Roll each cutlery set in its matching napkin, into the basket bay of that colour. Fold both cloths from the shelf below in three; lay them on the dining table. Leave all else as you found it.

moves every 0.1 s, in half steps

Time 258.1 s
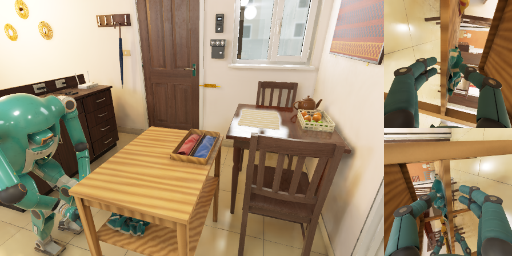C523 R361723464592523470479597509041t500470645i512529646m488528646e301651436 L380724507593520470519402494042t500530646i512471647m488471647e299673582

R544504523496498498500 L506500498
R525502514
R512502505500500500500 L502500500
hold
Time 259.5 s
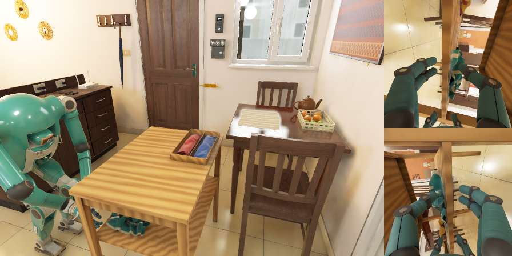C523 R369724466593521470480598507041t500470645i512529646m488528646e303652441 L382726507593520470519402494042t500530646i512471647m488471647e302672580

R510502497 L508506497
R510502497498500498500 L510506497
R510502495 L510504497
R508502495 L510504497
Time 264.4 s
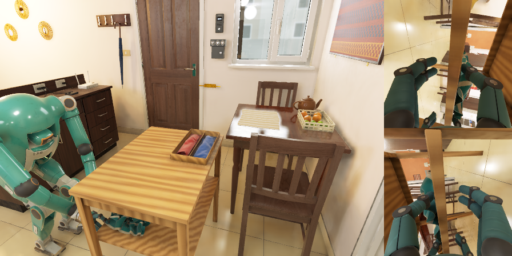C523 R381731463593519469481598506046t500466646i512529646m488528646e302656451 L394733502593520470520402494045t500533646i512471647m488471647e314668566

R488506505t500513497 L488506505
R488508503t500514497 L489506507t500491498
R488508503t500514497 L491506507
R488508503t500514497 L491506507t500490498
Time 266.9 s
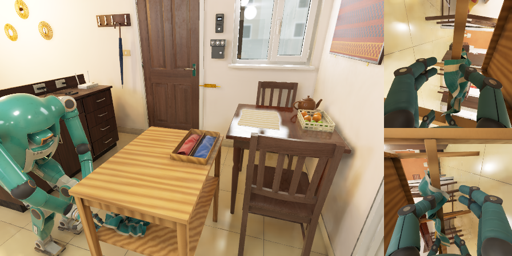C523 R373732465593520469481598506033t500478643i512529646m488528646e300657448 L385732505593520470519402495042t500530645i512471647m488471647e307671573

Rt500492502
Rt500496501
Lt500493499
R500498500t500504500i500495500m500496500 Lt500500501i500506500m500505500
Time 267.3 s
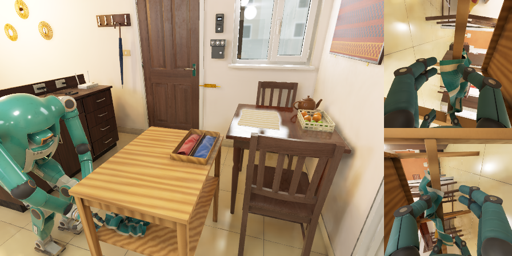C523 R373732465593520469481598506041t500470645i512529646m488528646e300657448 L385733506593520470519402495038t500526644i512471647m488471647e307671573

R500496500 L504502500t500502501
R502496500t500505500m500496500 L504500500t500503501i500506500m500505500
R502494500t500505500i500495500m500496500 L506496500i500506500m500505500
R500494498t500504500i500496500m500496500 L504494500i500506500m500505500
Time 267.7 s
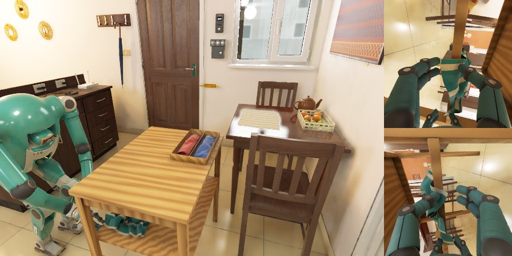C523 R373731466593520469481598506030t500476645i512523646m488524646e300656447 L385732505593520470520402494034t500529645i512478647m488477647e307671574

R500494498t500504500i500496500m500496500 L502494500i500506500m500505500
R500494500t500504500i500496500m500496500 L500494500i500506499m500505500
R500494502t500504500i500496500m500496500 L500494500i500506499m500505500
R500494500t500504500i500496500m500496500 L500494502i500506500m500505500
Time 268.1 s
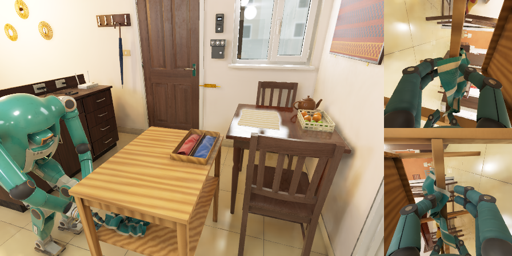C523 R373729465593520469481598506022t500480645i512519646m488520646e301655446 L385731505593521470520402494029t500529645i512484646m488482647e306672575

R500494500t500504500i500496500m500496500 L500492502m500505500
R500494500t500504500i500496500m500496500 L500494500i500504500m500505500
R500494500t500504500i500496500m500496500 L500494500i500505500m500505500
R500494500t500504500i500496500m500496500 L500494500i500505500m500505500
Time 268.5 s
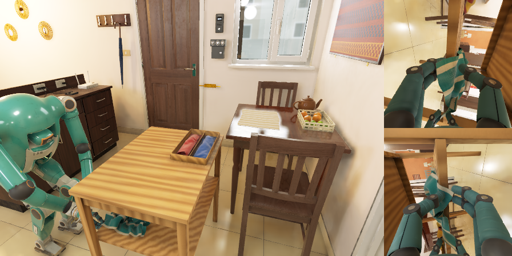C523 R373728465593520469480598506011t500486645i512514646m488515646e301654445 L385729506593521470520402494023t500529645i512490647m488489647e305672576

R500494500t500504500i500496500m500496500 L500494500i500505500m500505500
R500494500t500504500i500495500m500496500 L500494500i500505500m500505500
R500494500t500504500i500495500m500496500 L500494500i500506500m500505500
R500494500t500504500i500495500m500496500 L500496500i500506500m500505500
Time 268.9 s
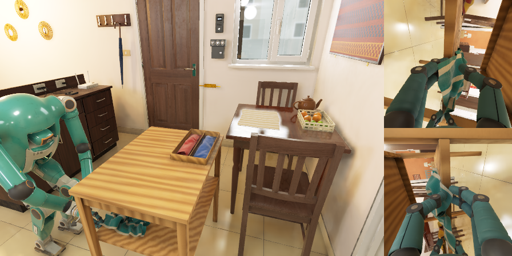C523 R373727465593520469481598506003t500490645i512510646m488511646e302654443 L385728506593521470520402494018t500529645i512495647m488493647e305672577

Rt500504500i500495500m500496500 Lm500505500
Rt500504500i500495500m500496500 Li500501499
Rt500504500i500495500m500496500 Lt500496499i500503498m500503498
Rt500505500i500495500m500496500 Lt500498500i500501500m500503500
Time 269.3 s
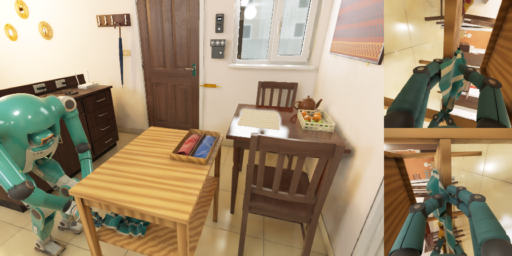C523 R373726465593520469481598506000t500493646i512506648m488507647e302653443 L385728506593521470520402494012t500528645i512500646m488499646e305672578

Rt500506500i500494499m500495500 Lt500496500m500502500
Rt500502499m500495500 Lt500496501
Rt500503498i500496498m500498499
Rt500508496i500492496m500494497 Lt500495500
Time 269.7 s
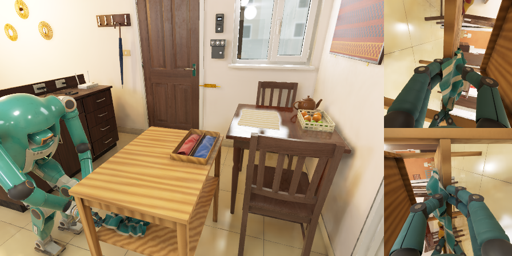C523 R373726465593520469481598506000t500493647i512505648m488505647e302653443 L385728506593521470520402494007t500524646i512500647m488500647e305672578

Rt500513494i500489495m500492496 Lt500495500
Rt500515493i500487494m500490495 Lt500494500
Lt500495500
Ri500488495m500491496 Lt500495500
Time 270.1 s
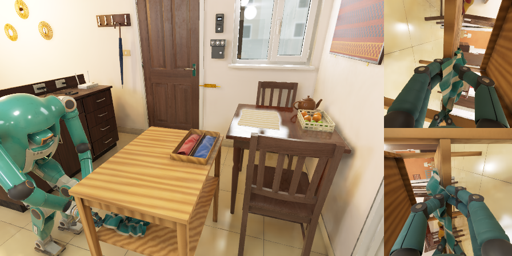C523 R373726465593520469481598506000t500496646i512504648m488504647e302653443 L385728506593521470520402494000t500517646i512500647m488500647e305672578

Lt500495500
Lt500495500
Lt500495500
Lt500494500
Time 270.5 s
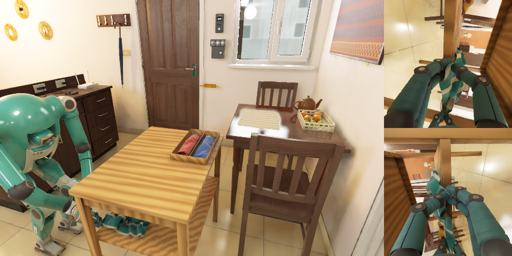C523 R373726465593520469481598506000t500495646i512504648m488504647e302653443 L385728506593521470520402494000t500513646i512499647m488499647e305672578

Lt500494500
Lt500493499
L500500500t500496498i500502499m500502499
Lt500492496i500506497m500506497
Lt500489495i500509496m500509496
Lt500487494i500510495m500510495
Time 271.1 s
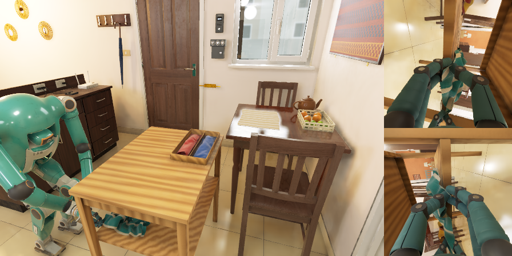C523 R373726465593520469481598506000t500495646i512504648m488504647e302653443 L385728506593521470520402494000t500510646i512499647m488499647e305672578

hold
hold
Lm500509496
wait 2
R494498500 L496498502
R488494501 L490496503
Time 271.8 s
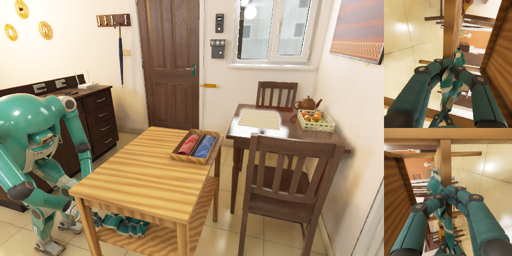C523 R372726465593520469481598506000t500496646i512504648m488504647e302653443 L384727506593521470520402494000t500510646i512500647m488499647e304672578

R480490502 L483490507
R472484504502498500500 L473484510502502500500
R466478505 L467480513
R462474503500500500500 L465476515
